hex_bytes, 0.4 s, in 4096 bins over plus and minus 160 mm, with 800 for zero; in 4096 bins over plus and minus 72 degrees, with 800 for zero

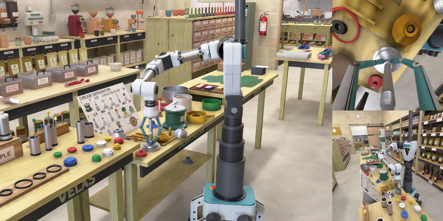R -81 734 1826, 0 100 0, 86 -1 -51, 21, tips 0 -18 198, 15 9 199, -13 8 198. Base. Camera 773, 0 29 96, 100 0 0

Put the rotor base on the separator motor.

8277FA545800800800F828008337DF7BE7D07D88457DE7D6800800800
